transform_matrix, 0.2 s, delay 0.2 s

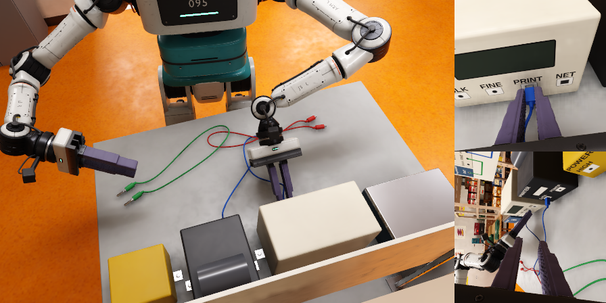R 512 -198 977, 20 92 -34, -7 -34 -94, 26. L 590 175 848, 79 14 -60, 17 -99 0, 15. Base. Camera 945 11 1650, -56 3 -83, 10 99 -3
right matrix: 0.976 -0.073 0.204 0.512 -0.217 -0.336 0.916 -0.198 0.001 -0.939 -0.344 0.977; gripper: 0.026
left matrix: 0.594 0.172 0.786 0.590 0.104 -0.985 0.137 0.175 0.797 0.001 -0.604 0.848; gripper: 0.015
base: 0.000 0.000 0.000

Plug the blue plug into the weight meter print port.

right matrix: 0.976 -0.074 0.203 0.513 -0.216 -0.337 0.917 -0.198 0.001 -0.939 -0.345 0.977
left matrix: 0.590 0.171 0.789 0.603 0.101 -0.985 0.138 0.177 0.801 -0.001 -0.598 0.849; gripper: 0.000
